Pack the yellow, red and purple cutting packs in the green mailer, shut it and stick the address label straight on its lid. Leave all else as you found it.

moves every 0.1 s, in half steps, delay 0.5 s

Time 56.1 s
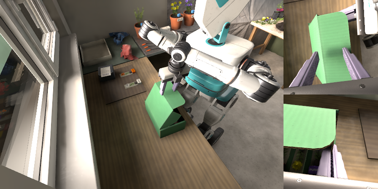C547 R507677410429566476470502595003e497598459 L518649386486598517593507536061e592605343

R500500500
hold
hold
hold
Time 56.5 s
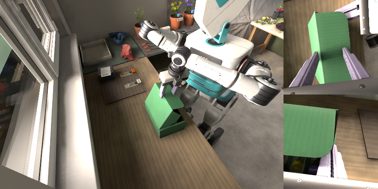C547 R507677410429566476470502595003e497598459 L517654386484597516593510535061e592607341

R519500507e520482487
R538500519501502498500e537468479
R548500536506504493500e529476487
R541500555513508485540e504490509
R511498572520516474540
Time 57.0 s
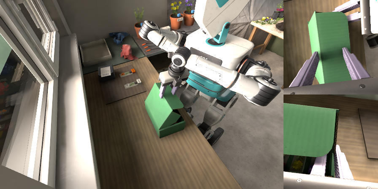C547 R507677410429566476470502595017e497598458 L517654386484597516593510535061e592607341

R477494583524520465540
R447490577523520463540
R429486559520518464540
R418484527515516467524
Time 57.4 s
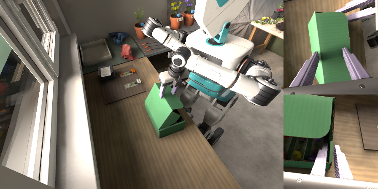C547 R516677416431569479472501596017e502594456 L517654386484597516593510536060e592607341

R414484497511514470500
R418488467505512474500
R427492442500508477500
R439498421495504480500
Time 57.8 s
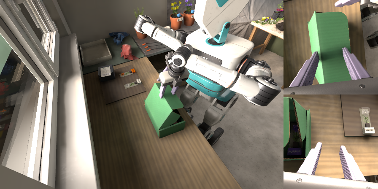C547 R509675432449586500484490598057e490597476 L517654386484597516593510536061e592607341

R451502407491500481500e499512452
R464506399486498484500
R474512393482494484500
R483518391479490486500
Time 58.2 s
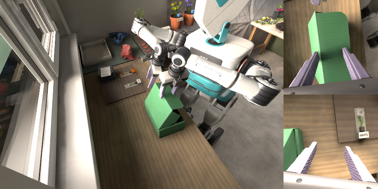C547 R491672429472595510492487599070e483606492 L517654386484597516593510536061e592607341

R491526390474486489500
R507538394469480491500
R523550405469478493500
R537560434471478494500
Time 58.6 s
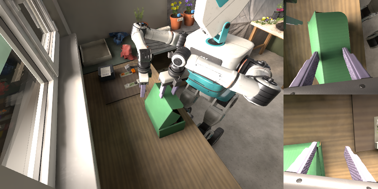C547 R481673410487599504490495599070e482610483 L517654386484597516593510536061e592607341

R546562463474480495500 L498504499499500502500
R541548487482488497500 L499512498499502502500
R530532498492494500500 L501524498499506504500
R516518502 L504536499498504506500e514510487
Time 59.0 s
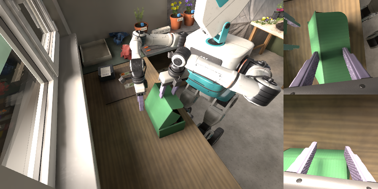C547 R480680387498599484479515597070e482617474 L517654386484597516593510536061e592607341

L506542500498502508500
L504542501495500509500
R502502499 L501544498495500511500
L499540498496500513500
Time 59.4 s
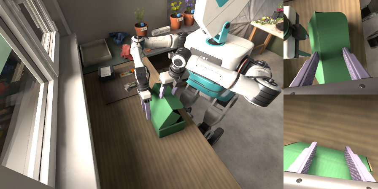C547 R488691381504595469469531590070e479626476 L517655386483597516593511534061e593608341

L497532497496500513497
L497522497495500509500
L494518498496500507508
hold
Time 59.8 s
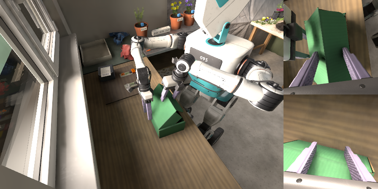C547 R489692381504595469468531590070e479627477 L519663386477596514593517532061e596610337

hold
hold
hold
hold
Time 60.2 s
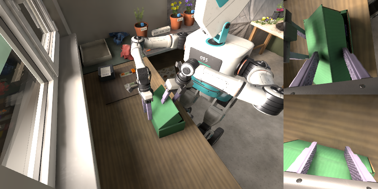C547 R489692381504595469468531590070e479627477 L519669386469595511591526532061e600613335

hold
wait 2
L501510498498502508500
L505518497496502515500
L507524496495502519500
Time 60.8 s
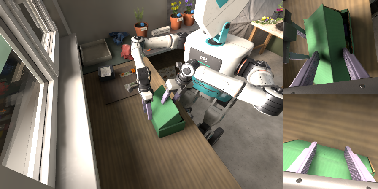C547 R489692381504595469468531590070e479627477 L519669386468594511591527531060e600613334

L507524498493500519500
L508526500493500519500
L512524501494500515500
L514520502502500494500
L512514503510500472500
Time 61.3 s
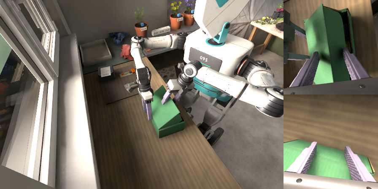C547 R489692381504595469468531590070e479627477 L519671386463592510590533530060e603614333

L510514503512500464500
L510518503512500466500
L507520504511500470500e467500514
L505522504507500475500
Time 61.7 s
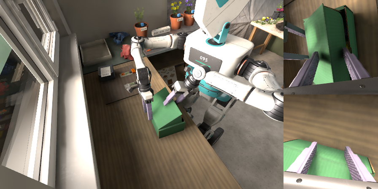C547 R490692381504595469468531590070e479627477 L522676387450586505584547528061e608617330

L503524503504500485500
L504526501503500490500
L502524501502500494500
L500522500501500496500
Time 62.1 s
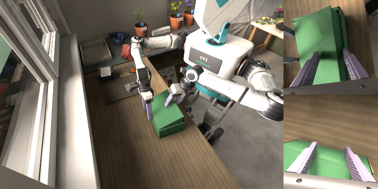C547 R490692381504595469468531590070e479627477 L524678387470595512592526530059e603617332

hold
L500508500
hold
hold
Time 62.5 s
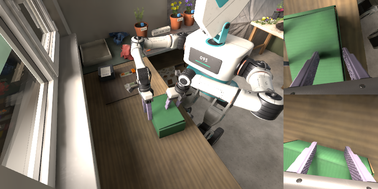C547 R490692381504595469468531590070e479627477 L525683388482597516594512531059e598618333

R494480498 L500484500
R490454499500498500460 L498462499503498497465
R486434515500488506500e503464511 L487448503515486500500
R481428538501478513500 L474448505528472504500
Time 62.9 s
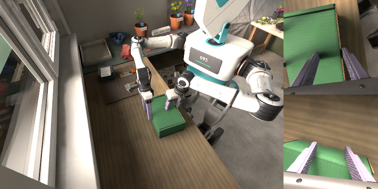C547 R490692381504595469468531590070e479627477 L525685388483597516594511531059e598619333

R482436565500468515500 L463454504534464503500
R483450589501462517500 L454460502536462504500
R485460600501460519500 L448464502536464504500
R487466600501460519500 L446468501536464504500
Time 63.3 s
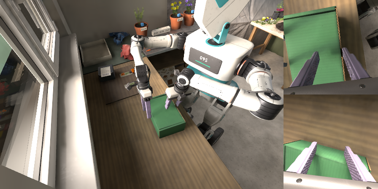C547 R488686381504595469466531589070e479626477 L525680388483597518594510533059e598618334

R488470601503460518500 L442474498536462504500
R488472603503460518500 L440476498536462504500
R487474604501460517500 L440478498536462506500
R487476604501460517500 L438480497534462505500
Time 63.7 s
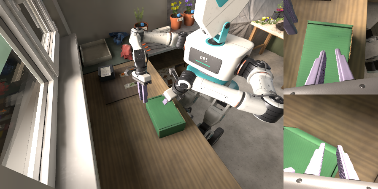C547 R484673397499595469442525577030e478619489 L516670389474589537581500559024e601620332

R490478597503462518500 L437484495536462504500
R490482587502466515500 L437486495536464504500
R492488566501474511500 L438488493536464506500
R494492544502484509500 L438488493536462506500e498514499
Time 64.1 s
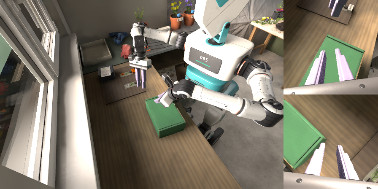C547 R481666420495595469418514556030e480620511 L503664388459576550561482577024e601625331

R498496522503492505500 L438492491536462504500
L438492491534462503500
L438496491534462503500
L439496489536462506500
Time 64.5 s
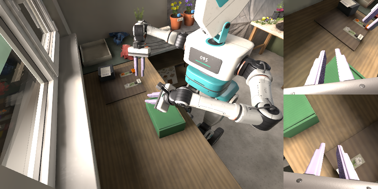C547 R479661440492594467405503532030e486625530 L489660387442560555539461583024e600630330

L439498487536462504500
L439500489534462503500
L446500493532466503500e453392549
L455500490528472504500e451394563
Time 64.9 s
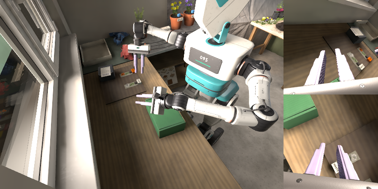C547 R479660444491594467403500526030e489627535 L475659385425543550516439578024e598633331

L453502476526468503500e447420570
L448504479532466503500e442448573
L443506480532462503500e443482563
L449508484530464504500e452510545
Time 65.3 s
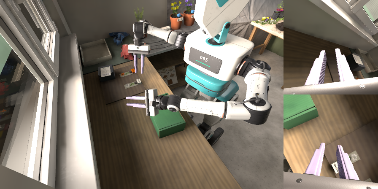C547 R479660444491594467404500526030e489627535 L462659384412529537499420560024e593626335

L458514488526470503500e462524531
L469510491520478502500e474524520
L481506495515486500500e485520508
Le493508504
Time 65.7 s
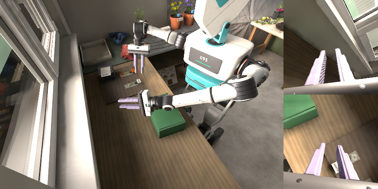C547 R478660444491594467404500526030e489627535 L451659380404520521489408538024e581610349

hold
hold
L499500502500498500500
hold
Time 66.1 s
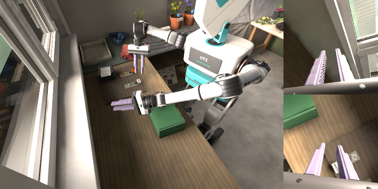C547 R478660444491594467404500526030e489627535 L442661377401516504485403518024e573614356

hold
B500500498
B500500489
B501500475
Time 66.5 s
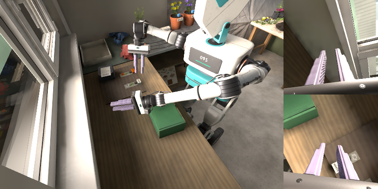C547 R479660444491594467404500526030e489627535 L442661377401516503485403517024e572615356

R499500502 B502500461
R500500502 L499502504500502500500 B502500449
B502500439
B502500433
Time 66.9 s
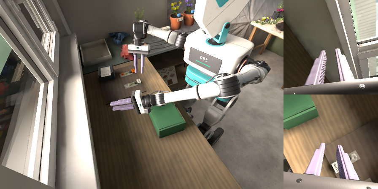C547 R478660445491594467404500527030e489627535 L442661378401516503485403516024e571614357

R500500502 B502500430
B502500429
L500498502 B502500432
B502500438
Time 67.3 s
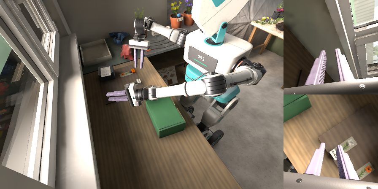C547 R478660461486594469408500539030e498627547 L432662400403516517487403518024e560615360

L500500498 B502499447
B502499458
R500500498 B501500471
L500500498 B500501485
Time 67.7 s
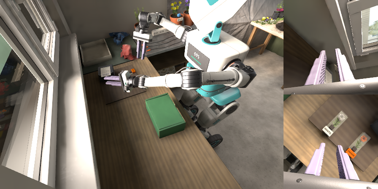C547 R481660487480594472419500558030e519627567 L423661438409516537491403521024e540615371

R499500496 L500500494
hold
hold
L500500502
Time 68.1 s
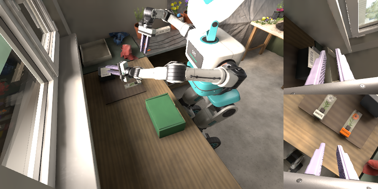C547 R486660505476594476429500570030e538627579 L422661465415516551495403522024e526615382

hold
hold
L507516496e497518486
L514534490e496532474
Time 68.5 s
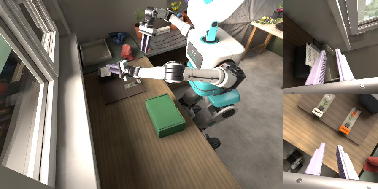C547 R487660506476594476430500571030e541627580 L422662466416516552495403522024e524615383

L519556487
L518568489
L506568499
L492558508
L483538513
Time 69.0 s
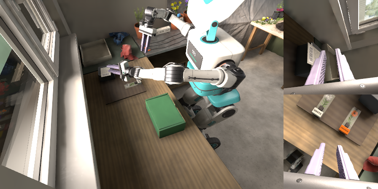C547 R487660506476594476430500571030e541627580 L423664466416516552495403522024e524616382

L479516514
L485502508
hold
hold
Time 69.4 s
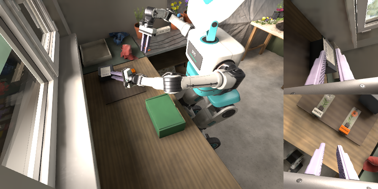C547 R487660506476594476430500571030e541627580 L425678465416516552495403522024e522627378

hold
hold
L484504508e497502521
L470506518500498500500e493516539
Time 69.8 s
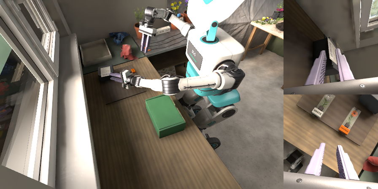C547 R487660506476594476430500571030e541627580 L422681467416516552495403522024e521634382

L467508523
L468508521
L470504518
L475506517
L485504508
hold
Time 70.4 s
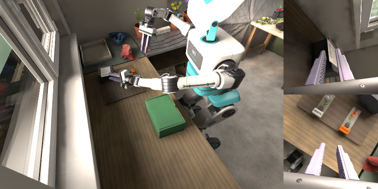C547 R487660506476594476430500571030e541627580 L419682469416516552495403522024e520635386

hold
L500500500500500500476
hold
hold
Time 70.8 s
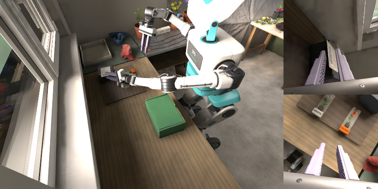C547 R487660506476594476430500571030e541627580 L412683473416516551495403522024e520641393

hold
hold
hold
hold
hold
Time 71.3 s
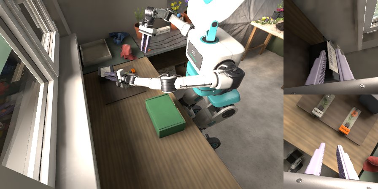C547 R487660506476594476430500571030e541627580 L411683473416516551495403522024e520642394

R501506479500502500470 L500484500
R501510456500504500500 L500460500
R504514433500506500500 L500434500
R506520418500508500500 L505424497e502430493
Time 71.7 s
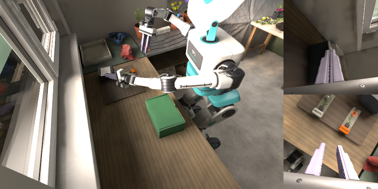C547 R487660506476594476430500571030e541627580 L411683473416515551495402521000e520642394

R505524408500508500500 L523426484500504500500e508424467
R506524402500510500500 L544436468502508500500e514432434
R507522399498510500500 L562456453502512500500e520450408
R506522402498508500500 L577474445502514500500e527468394
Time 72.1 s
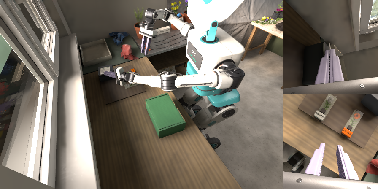C547 R487662500475594477431500573030e538626578 L411677473416516551495403522000e520638393

R506522410498508500500 L585486443504514501500e532486393
R504518418498508500500 L587494443504514501500
R503514439498506500500 L587500443502514501500
R502510460 L582502442502514501500
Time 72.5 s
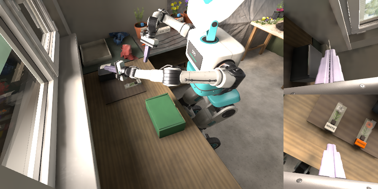C547 R489667479474594479437499577000e524621566 L418662468418516554496402521000e522622386

R501504481500502500500 L577506445504514499500
L568508452502512500500
L553510464502508500500
L535508477502506501500e528522464
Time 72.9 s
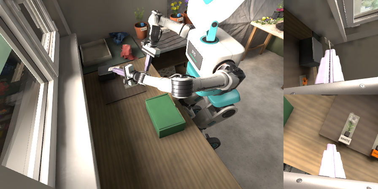C547 R490671459473594480441500581000e512617549 L437659456423514562498402520000e529617363

L517506487e516510481
Re502494501 L505502497500502500500e505506495
hold
hold
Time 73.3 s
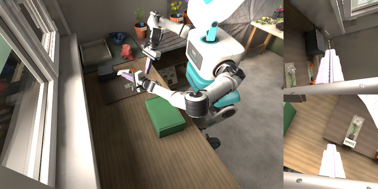C547 R490672456472594481443500582000e510616543 L453661444429513569499402518000e540622343

hold
hold
B500500504
B499500514
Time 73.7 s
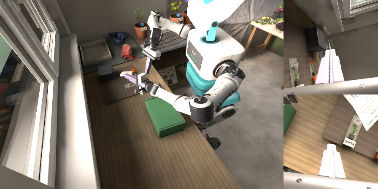C547 R490672456472594481443500582000e510616544 L456661442430512571500402517000e544625338

B499500529
R500500498 L501500498 B499500543
R499500496 L501500496 B498500554
B497500563
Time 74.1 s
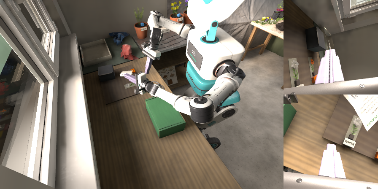C547 R490672456472594481442500582000e510615544 L456661442430512570500402517000e544625338

B497500568
L500500500 B498500570
R500500500 B498500568
B498499563
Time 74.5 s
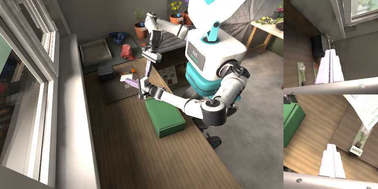C547 R491672445475594478434500575000e503616536 L458661427423512563498402517000e555625334

B498499555
B498500543
B499501530
L500500502 B500500515
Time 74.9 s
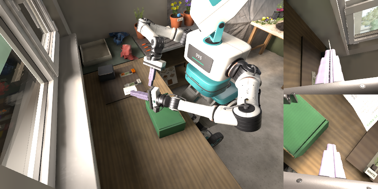C547 R496672422480594473420500560000e490615515 L469661398412512545495402516000e582625327

R498500501 L497500503
R497500503
hold
hold
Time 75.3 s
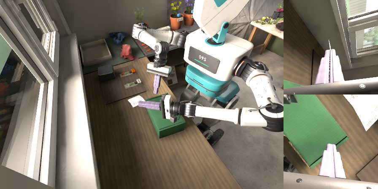C547 R504672407484594471412500547000e482615495 L480661378406512531492402515000e605626326

hold
hold
L500500500
hold
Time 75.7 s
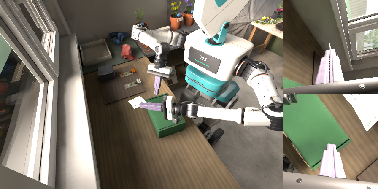C547 R504672406484594470411500546000e481615492 L481661377405512530492402515000e607625326

hold
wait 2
L502500499
L516498492500502500500
L535498484502504500500
